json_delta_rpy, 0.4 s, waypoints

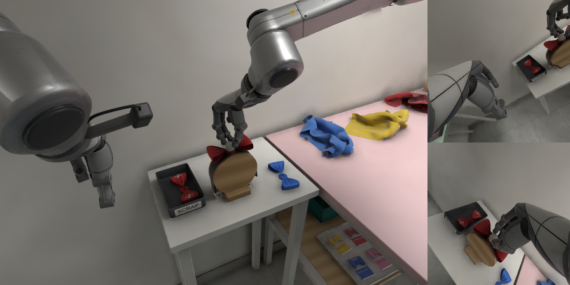R 601 -97 169, 0 0 -100, 97 26 0, 9, tips 16 36 134, 25 64 135, 7 58 135, -11 43 72. L 506 188 237, 0 0 -100, -100 7 0, 19, tips 16 -26 122, 17 -75 123, 7 -47 80, -11 -43 71. Base. Camera 145 166 520, 75 -36 -56, -48 -88 -7

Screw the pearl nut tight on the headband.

{"right": {"position": {"x": -1.0, "y": -0.2, "z": -0.5}, "rotation": {"roll": -0.1, "pitch": 0.1, "yaw": -16.8}, "grip": 0.00, "thumb": {"thumb_x": 0.7, "thumb_y": 9.4, "thumb_z": -2.6}, "index": {"index_x": -0.7, "index_y": -5.9, "index_z": -1.6}, "middle": {"middle_x": 0.1, "middle_y": -2.9, "middle_z": -2.5}, "ring": {"ring_x": 0.0, "ring_y": 0.4, "ring_z": -5.2}}, "left": {"position": {"x": -0.2, "y": -0.4, "z": 0.2}, "thumb": {"thumb_x": 0.0, "thumb_y": -0.4, "thumb_z": 0.0}, "index": {"index_x": -0.1, "index_y": 0.0, "index_z": 0.0}, "middle": {"middle_x": 0.0, "middle_y": 0.0, "middle_z": 0.1}, "ring": {"ring_x": 0.0, "ring_y": -0.3, "ring_z": -0.2}}, "base": {"forward": -0.1, "left": 0.0, "turn_left": 0.0}}
